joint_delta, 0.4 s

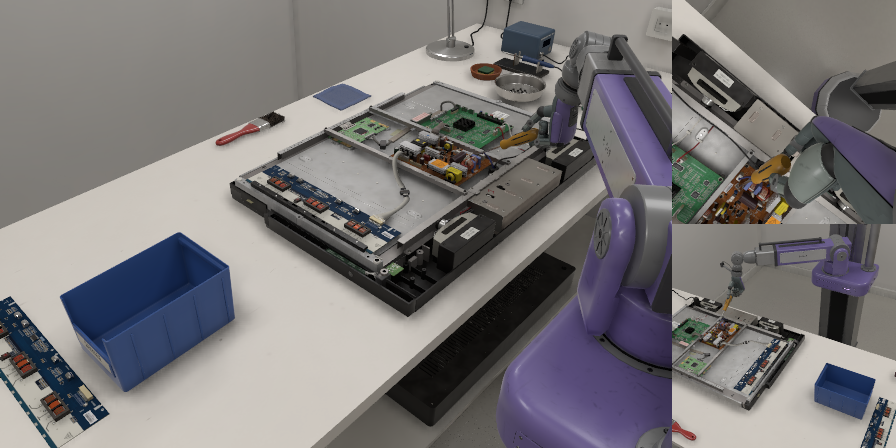R joints 54 89 79 13 -80 125, 475 -469 974, 81 -1 -59, -59 0 -81, 2, tips 16 31 121, 16 63 122, 7 32 70, -8 29 65, -17 31 57. Torso joints 689. Camera -45 626 1596, 57 -56 -59, -71 -70 -2

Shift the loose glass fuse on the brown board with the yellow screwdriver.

R501502500500498499498t503530486i506465485m500500500r500500498l501500501
